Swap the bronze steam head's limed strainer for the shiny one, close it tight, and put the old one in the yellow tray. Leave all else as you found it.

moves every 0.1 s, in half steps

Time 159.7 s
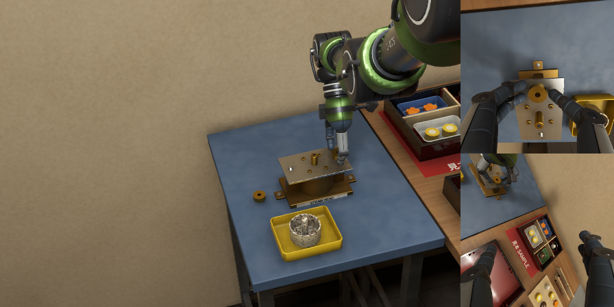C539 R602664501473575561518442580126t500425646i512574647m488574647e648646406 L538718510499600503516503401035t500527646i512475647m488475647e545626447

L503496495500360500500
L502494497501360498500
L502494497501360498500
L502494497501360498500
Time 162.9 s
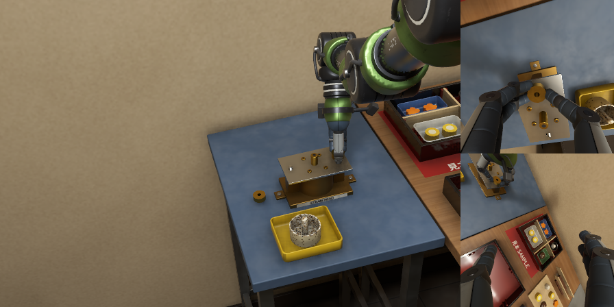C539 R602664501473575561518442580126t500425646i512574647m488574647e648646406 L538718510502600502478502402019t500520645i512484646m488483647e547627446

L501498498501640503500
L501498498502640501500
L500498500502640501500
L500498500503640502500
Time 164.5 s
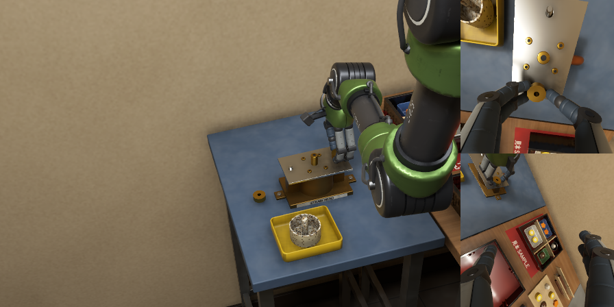C539 R602664501473575561518442580126t500425646i512574647m488574647e648646406 L538718510500600498474502597025t500522645i512481647m488480647e550650409

Lt500505500i500492500m500493499
Lt500503500i500494500m500495499
L502498497i500497500m500498499
hold
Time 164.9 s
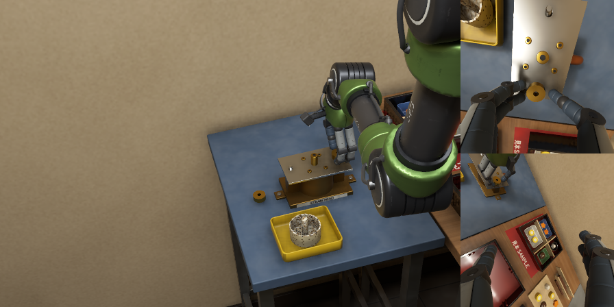C539 R602664501473575561518442580126t500425646i512574647m488574647e648646406 L538718510500600498474502597036t500527645i512474647m488474646e550650409

L502498497500494500500m500501500
L502498497500460500500
L502498497500420500500
L501496498500386500500
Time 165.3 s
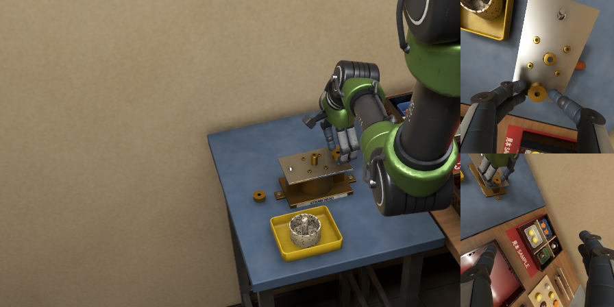C539 R602664501473575561518442580126t500425646i512574647m488574647e648646406 L538718510501600497455503589035t500527645i512474647m488475646e551650410

L501492498500370500500
L500490500502362501500
L500492500502360501500
L501494498499360502500
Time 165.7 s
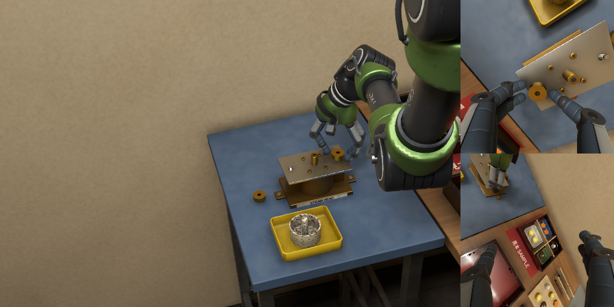C539 R602664501473575561518442580126t500425646i512574647m488574647e648646406 L538717510503600500404503529035t500527645i512474647m488475646e553646420

L501496498499360502500
L501498498499360502500
L500498496500360500500
L500498496500360500500
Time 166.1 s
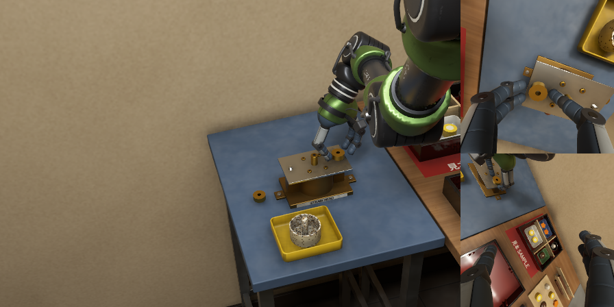C539 R602664501473575561518442580126t500425646i512574647m488574647e648646406 L539717510502600502415503447035t500527645i512474647m488475646e552637435

L500500496498360499500
L502500497498360499500
L500500496498360499500i500501500
L500498496500360500500
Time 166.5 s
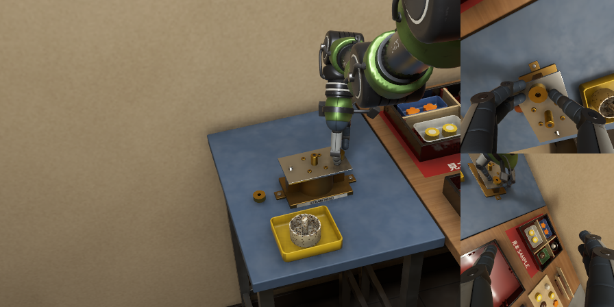C539 R602664501473575561518442580126t500425646i512574647m488574647e648646406 L539718510500600503485503401035t500527645i512474647m488475646e547627447

L500496496500360500500
L500494496501360498500
L502494497501360498500
L503492495501360498500
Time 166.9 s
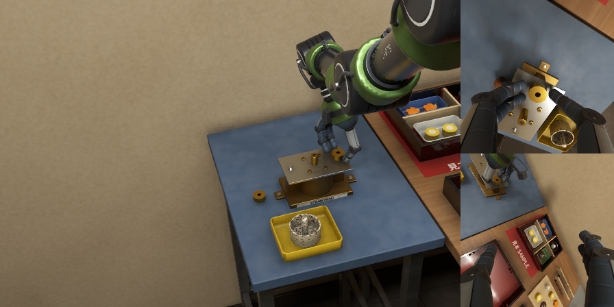C539 R602664501473575561518442580126t500425646i512574647m488574647e648646406 L538718510498600502564503423035t500527645i512475647m488475646e542630442

L503492495499360497500
L502494497501360498500
L504496498501362498500
L504498498501362498500
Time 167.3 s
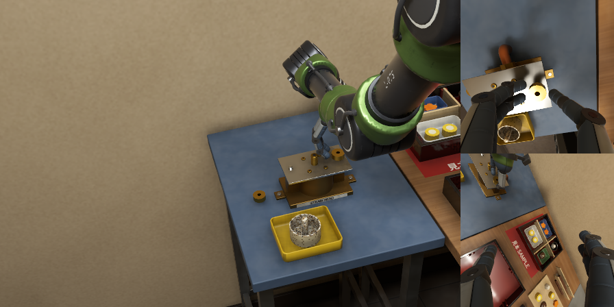C539 R602664501473575561518442580126t500425646i512574647m488574647e648646406 L538717510497600500600503498035t500527645i512475647m488475646e541640428

L502498497501360498500t500499500i500502500m500501500
L502498497501360498500t500495500i500505500m500505500
L502500497502360501500
L502502497502366501500t500496500i500505500m500505500
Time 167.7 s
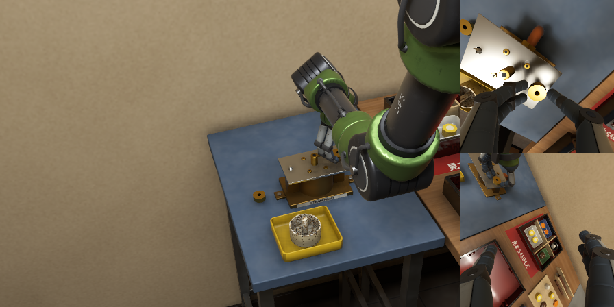C539 R602664501473575561518442580126t500425646i512574647m488574647e648646406 L538717510498600497567503574028t500523645i512478647m488478646e545648415

L503504499502372501500t500501500i500505500m500505500
L502502501503396499500t500501500i500505500m500505500
L502500501503436499500i500505500m500505500
L503498499502490501500i500501500m500499500
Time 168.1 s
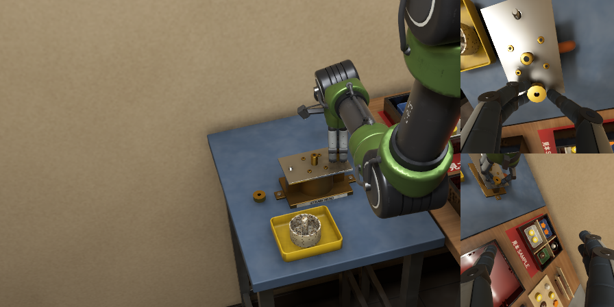C539 R602664501473575561518442580126t500425646i512574647m488574647e648646406 L538718510500600498509502600025t500524645i512482647m488482647e548650409

L504500498499548502500t500494498i500504498m500504498
L504500498499590502500t500489497i500509497m500508497
L504500498500620500500t500485495i500512496m500511496
L503498499501634498500t500489496i500511496m500508497
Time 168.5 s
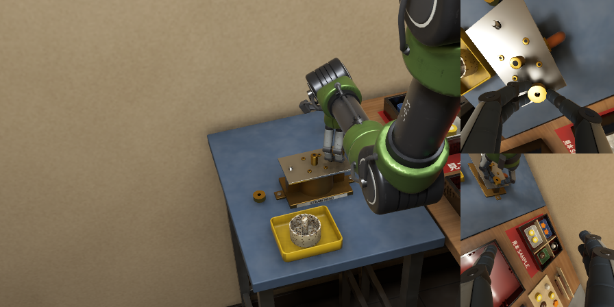C539 R602664501473575561518442580126t500425646i512574647m488574647e648646406 L538718510498600497548504587020t500521645i512483646m488484646e546649412

L503498499501644498500t500492497i500509497m500506498
L504498498501646498500
L504496498501646498500t500491498m500507498
L504498498498646499500t500490497i500510497m500508498
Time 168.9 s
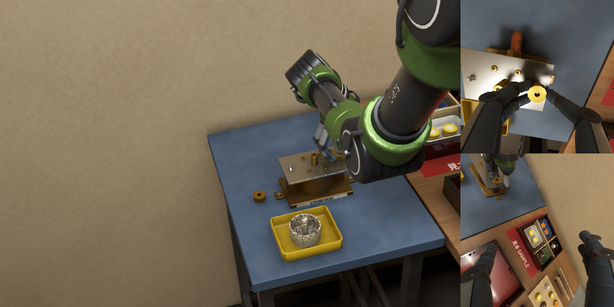C539 R602664501473575561518442580126t500425646i512574647m488574647e648646406 L538718510497600500598503519020t500520644i512483646m488484646e542643424

L504498498498646499500t500488496i500511496m500509497
L502498497498646499500i500512496m500510497
L502498497500646500500t500488496
L502496497500642500500
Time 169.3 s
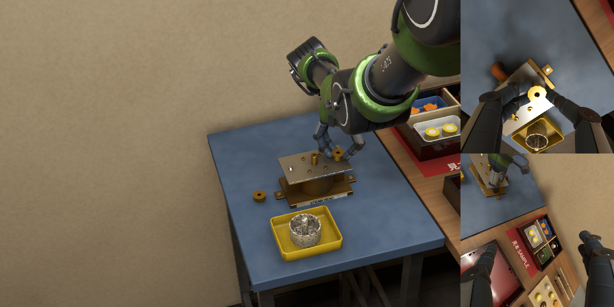C539 R602664501473575561518442580126t500425646i512574647m488574647e648646406 L538718510498600502577503436019t500520644i512484646m488484646e541632440

L502496497497602501500
L502496497497556501500
hold
hold
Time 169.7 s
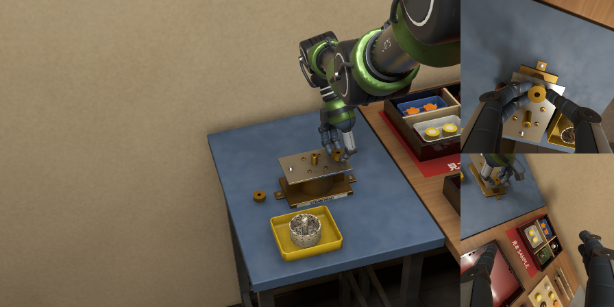C539 R602664501473575561518442580126t500425646i512574647m488574647e648646406 L538718510500600502541502409019t500520644i512484646m488484646e543626447

hold
L502498497502516501500t500492498i500507498m500506498
L502498497502532501500t500486495i500512495m500511496
L502496497502544501500t500478490i500519492m500517493
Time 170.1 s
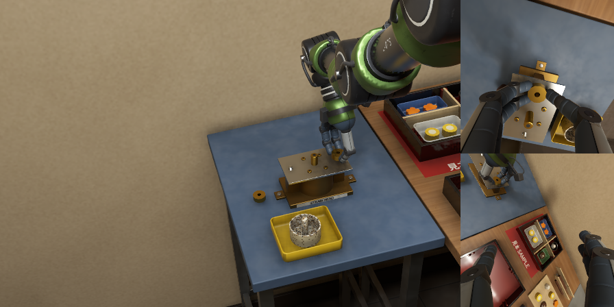C539 R602664501473575561518442580126t500425646i512574647m488574647e648646406 L538718510500600502533502406019t500520645i512484646m488484646e543626447

L502496497499546502500t500474487i500522490m500520491
L502496497499546502500t500476489i500520491m500519492
L501496498500546500500
L501496498500546500500t500475488i500521490m500520491
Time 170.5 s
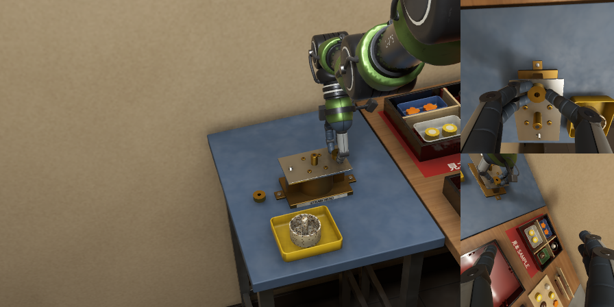C539 R602664501473575561518442580126t500425646i512574647m488574647e648646406 L538718510500600502505502400018t500519644i512484646m488485646e545625448

L501496498500548500500t500472486i500524489m500523490
L501496498502548501500t500469483i500526487m500525488
L501496498502548501500
L502496497502546501500
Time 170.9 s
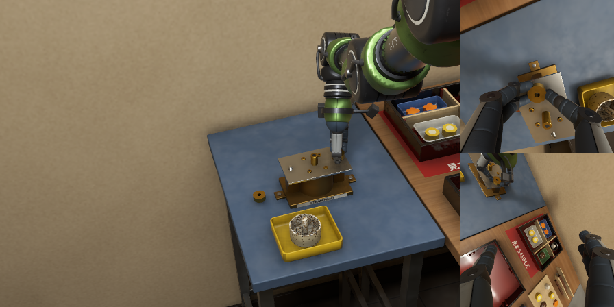C539 R602664501473575561518442580126t500425646i512574647m488574647e648646406 L538718510501600502477503403017t500519644i512485646m488485645e548627446

L501496498500546500500
L501496498499546502500
L501496498499548502500
L501496498502548501500
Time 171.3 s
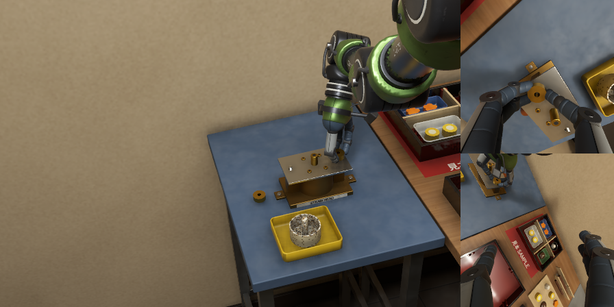C539 R602664501473575561518442580126t500425646i512574647m488574647e648646406 L538718510501600502451502413017t500519644i512484646m488485645e550629444

L502496497500498500500
hold
hold
hold
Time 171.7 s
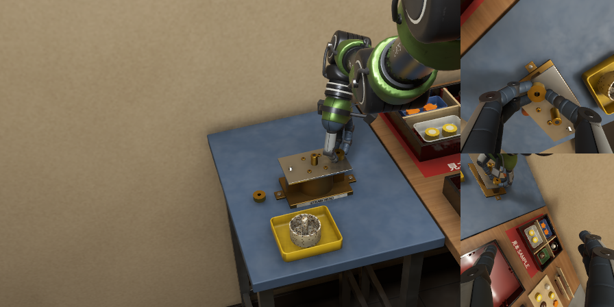C539 R602664501473575561518442580126t500425646i512574647m488574647e648646406 L538718510501600502451502413017t500519644i512484646m488486645e550629444

hold
Lt500472486i500525489m500521490
Lt500487495i500512496m500510496
Lt500501500i500499500m500500501
Lt500502500i500498500m500499500
Lt500502500i500497500m500497500
Lt500503500i500497500m500496500
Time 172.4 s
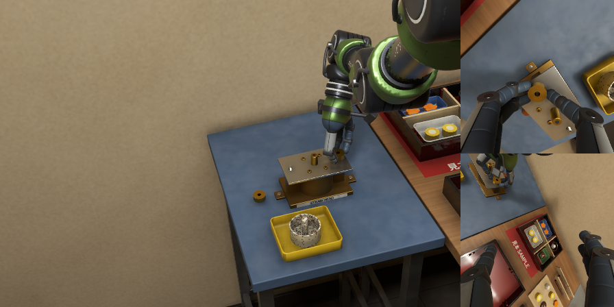C539 R602664501473575561518442580126t500425646i512574647m488574647e648646406 L538718510501600502451502413023t500522644i512481646m488483646e550629444

Lt500506500i500492500m500491500
Lt500507501m500490500
Lt500504501
Lt500500501m500497500
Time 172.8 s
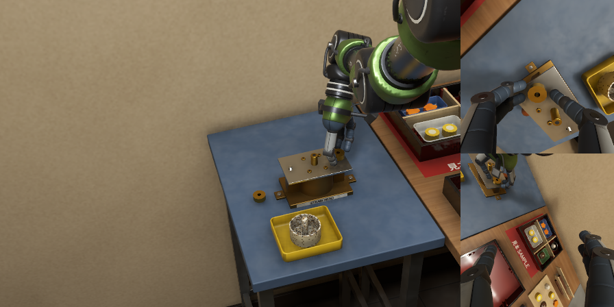C539 R602664501473575561518442580126t500425646i512574647m488574647e648646406 L538718510501600502451502413038t500529645i512474646m488473646e550629444

hold
L502496497502466501500
L505494496502418501500
L503494495502378501500
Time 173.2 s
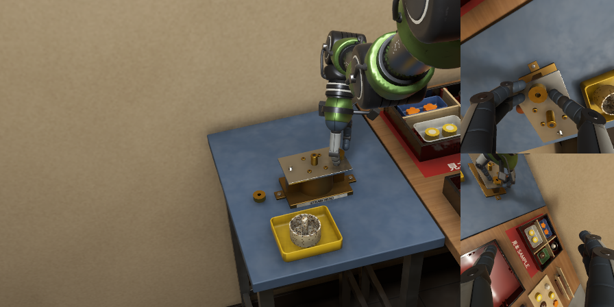C539 R602664501473575561518442580126t500425646i512574647m488574647e648646406 L539718510500600503478503403036t500527645i512474646m488474646e549628445

L501496494500362500500t500501500
L500496496499358497500
L502494497499356497500
L502490497501356498500
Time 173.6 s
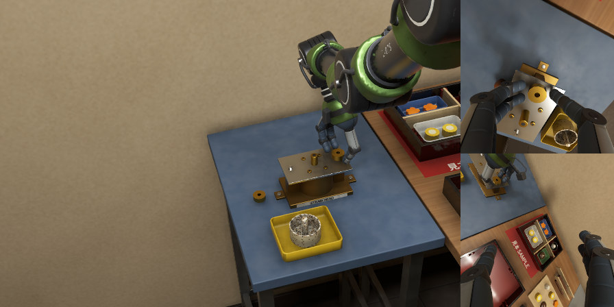C539 R602664501473575561518442580126t500425646i512574647m488574647e648646406 L539718510498600502560503420037t500528645i512474646m488474646e543628444

L503484495500358500500
L503480495501358498500
L503478495501358498500
L502478497501356498500
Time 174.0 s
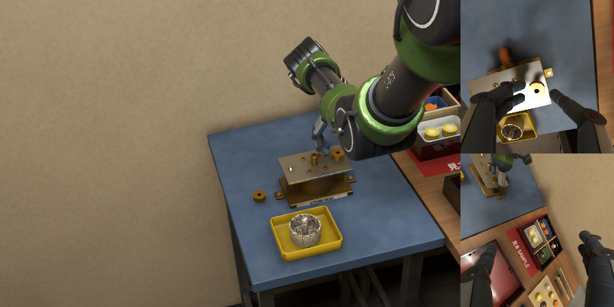C539 R602664501473575561518442580126t500425646i512574647m488574647e648646406 L539715510497600500600503494037t500528645i512474646m488474646e541639430

L502478497501356498500
L502480497501356498500
L502482497501358498500
L493480496503390499500
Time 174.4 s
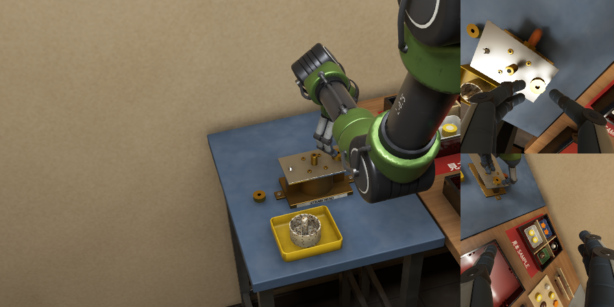C539 R602664501473575561518442580126t500425646i512574647m488574647e648646406 L538712510498600497569503572037t500528645i512474646m488474646e545647415

L478476494503432499500
L447480487502460501500
L416492481500468500500
L395506478500464500500
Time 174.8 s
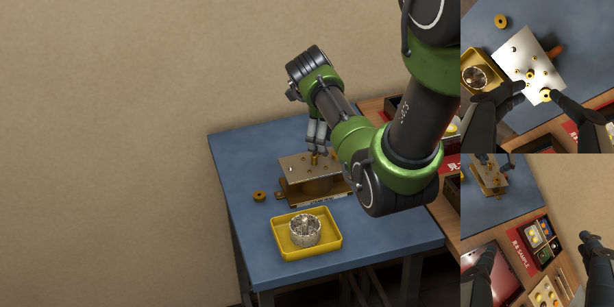C539 R602664501473575561518442580126t500425646i512574647m488574647e648646406 L528709508499600498546502589037t500528645i512474646m488474646e544649410

L389514476500460500500
L394522475499458502500
L399524475501458503500
L402532477501458503500
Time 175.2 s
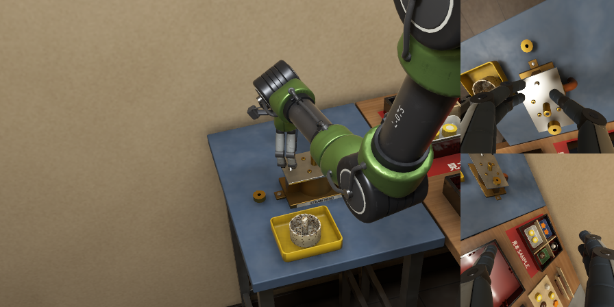C539 R602664501473575561518442580126t500425646i512574647m488574647e648646406 L509713504500600498522502598037t500528645i512474646m488474646e540649409

L402540477500458500500
L412554481500460500500
L425564482499464502500
L452562488501474503500
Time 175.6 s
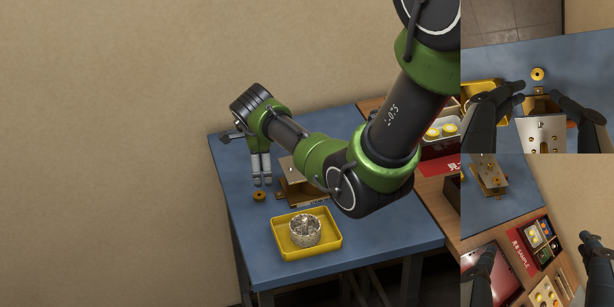C539 R602664501473575561518442580126t500425646i512574647m488574647e648646406 L494723501501600497498503600037t500528645i512474646m488474646e535648410

L473550491501482503500
L491532495
hold
hold
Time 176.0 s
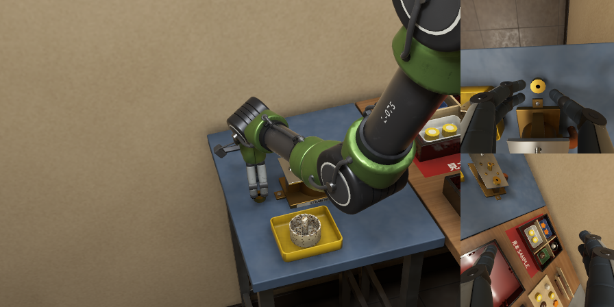C539 R602664501473575561518442580126t500425646i512574647m488574647e648646406 L491729500500600498492502600037t500528645i512474646m488474646e534647412

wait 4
L503496499
hold
hold
L503498499
hold
hold
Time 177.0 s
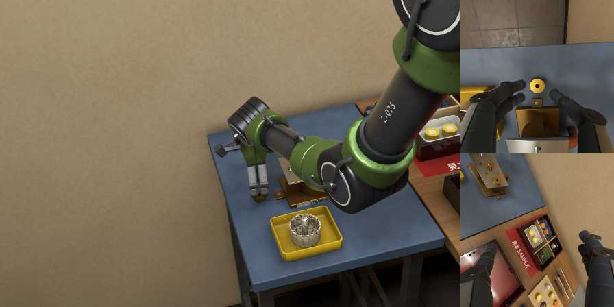C539 R602664501473575561518442580126t500425646i512574647m488574647e648646406 L492729501500600498492502600037t500528645i512474646m488474646e534647412

L503510499
L504522500
L505530499
L504530498
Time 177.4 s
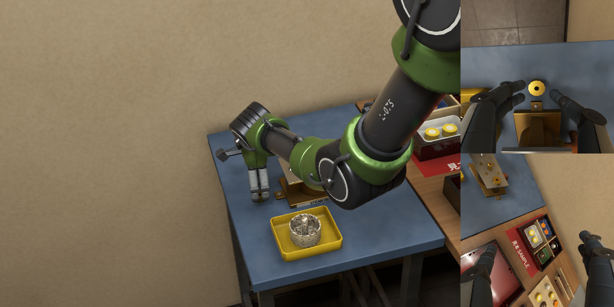C539 R602664501473575561518442580126t500425646i512574647m488574647e648646406 L492733501500600498492502600037t500528645i512474646m488474646e533646414

L501526498
L501518498
L501510498
hold
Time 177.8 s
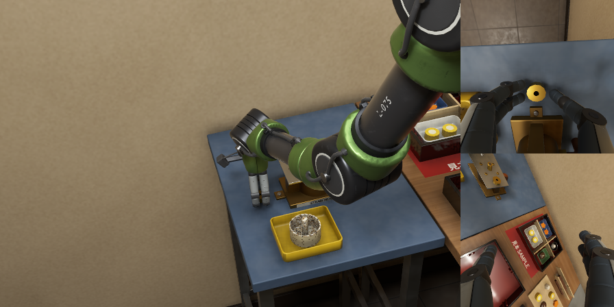C539 R602664501473575561518442580126t500425646i512574647m488574647e648646406 L492737501500600498492502600037t500528645i512474646m488474646e532645415

hold
Lt500496500i500504500m500503500
Li500505500
Lt500496500m500504500
Lt500496500i500505500m500504500
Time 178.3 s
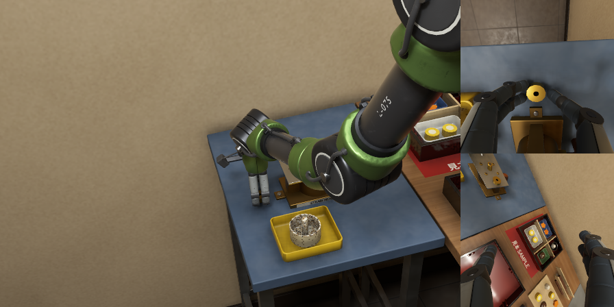C539 R602664501473575561518442580126t500425646i512574647m488574647e648646406 L492737501500600498492502600029t500524645i512478646m488477646e532645416

Lt500496500i500505500
Lt500496500m500503500
Lt500496500i500505500m500503501
Lt500501500i500499500m500503501
